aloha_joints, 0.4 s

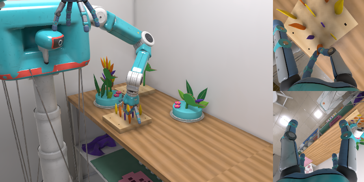R joints 105 18 -50 69 97 -115 -12, 419 21 604, 0 0 -100, 0 100 0, 126, tips 0 -73 123, 72 0 123, 0 72 123, -72 0 123. L joints 1 64 -46 118 -126 81 137, 169 373 93, -28 2 -96, -1 100 2, 0, tips 0 7 122, 96 0 109, 0 -5 123, -95 0 110. Torso joints 679. Base. Camera 1278 -329 738, -77 52 -37, 56 83 -1
[0.011, 1.115, -0.810, 2.063, -2.204, 1.412, 2.387, 0.00, 0.000, 0.007, 0.122, 0.096, 0.000, 0.109, 0.000, -0.005, 0.123, -0.095, 0.000, 0.110, 1.836, 0.306, -0.877, 1.210, 1.691, -2.014, -0.210, 1.00, 0.000, -0.073, 0.123, 0.072, 0.000, 0.123, 0.000, 0.072, 0.123, -0.072, 0.000, 0.123, 0.679, 0.000, 0.000, 0.000]

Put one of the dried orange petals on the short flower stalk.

[0.011, 1.175, -0.766, 2.161, -2.151, 1.455, 2.424, 0.00, 0.000, -0.008, 0.112, 0.087, 0.000, 0.116, 0.000, 0.017, 0.106, -0.086, 0.000, 0.117, 1.836, 0.306, -0.877, 1.209, 1.691, -2.014, -0.210, 1.00, 0.000, -0.073, 0.123, 0.072, 0.000, 0.123, 0.000, 0.072, 0.123, -0.072, 0.000, 0.123, 0.679, 0.000, 0.000, 0.000]
